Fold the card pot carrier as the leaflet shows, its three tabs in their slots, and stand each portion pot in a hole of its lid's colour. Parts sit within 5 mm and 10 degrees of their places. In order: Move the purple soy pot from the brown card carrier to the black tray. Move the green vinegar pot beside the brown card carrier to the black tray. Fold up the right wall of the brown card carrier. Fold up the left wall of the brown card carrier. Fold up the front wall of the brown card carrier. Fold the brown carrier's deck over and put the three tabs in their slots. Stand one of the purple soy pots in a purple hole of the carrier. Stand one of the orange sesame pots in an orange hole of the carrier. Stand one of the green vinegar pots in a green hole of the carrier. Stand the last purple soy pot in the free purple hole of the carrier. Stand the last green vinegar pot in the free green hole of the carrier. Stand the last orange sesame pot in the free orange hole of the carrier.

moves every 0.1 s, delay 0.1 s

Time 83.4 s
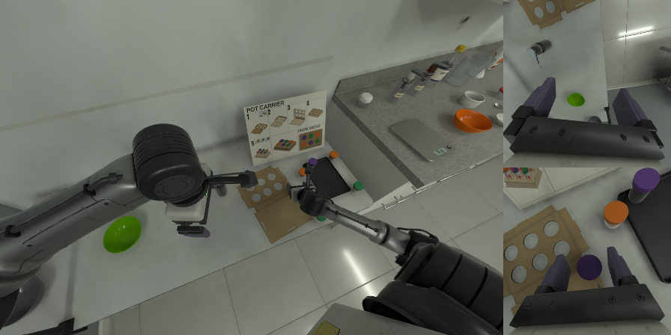C558 R554687339492571570599500512062e627643265 L479596281502600502498502400094e410570240

R500508501
hold
hold
hold
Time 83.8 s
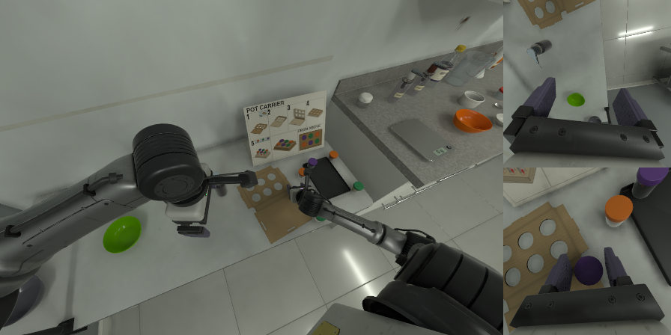C558 R554689339491571570599500512045e627644265 L479596281502600502498502400094e410570240

hold
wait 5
R499499501
hold
hold
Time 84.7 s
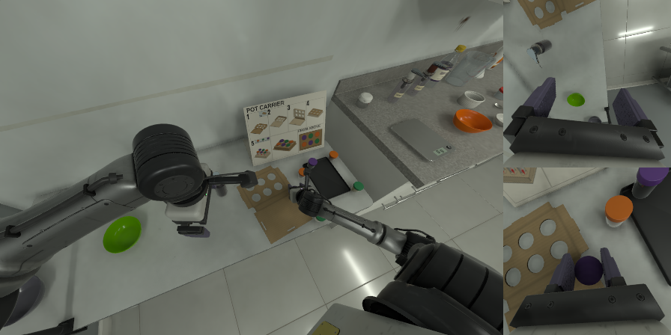C558 R554688340491571570599500512043e627644265 L479596281502600502498502400094e410570240

hold
R500489499
R504479500501501500500
R520481504500506499500
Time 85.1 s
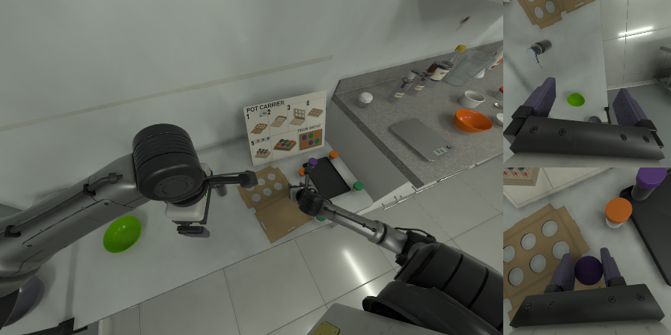C558 R554684339492571570599500511043e628642266 L479596281502600502498502400094e410570240

R537490507500512500500e513491491
R548497508500516500500e514492485
R552500508500517500500e513492484
R552501509500517499500
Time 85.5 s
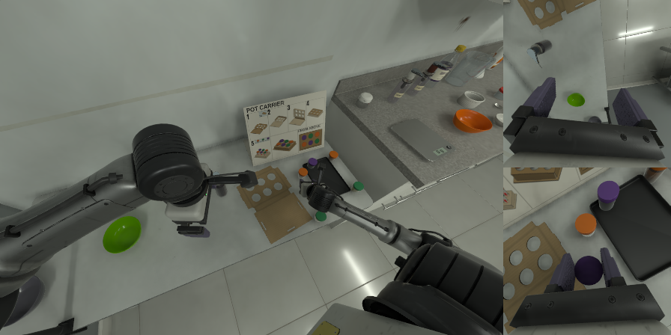C558 R572682343505571570600500492043e634638261 L479596281502600502498502400094e410570240

R552501509500517499500
R552502508500517500500
R549503507500516500500
R535508505500511500500e501501491
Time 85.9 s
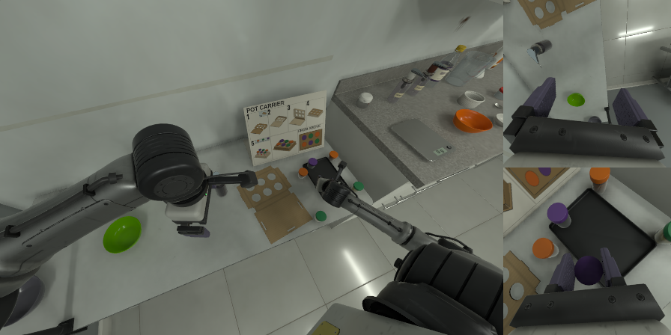C558 R593683346522571567595500469043e638635257 L479596281502600502498502400094e410570240

R519512503500506499500e496506493
R506514501500503499500e495506496
R501511500500501500514
R500506500501500500506
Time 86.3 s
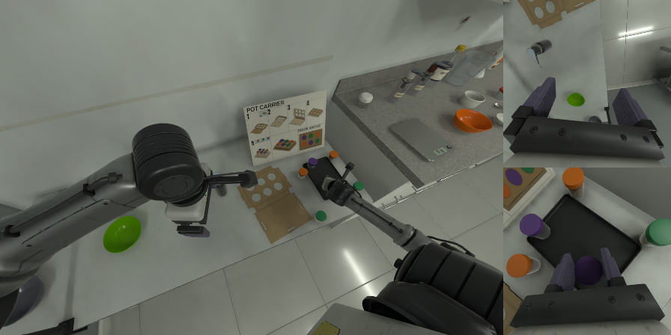C558 R597687347526571566593500463043e637637255 L479596281502600502498502400094e410570240

hold
R500501500500500500500
hold
hold
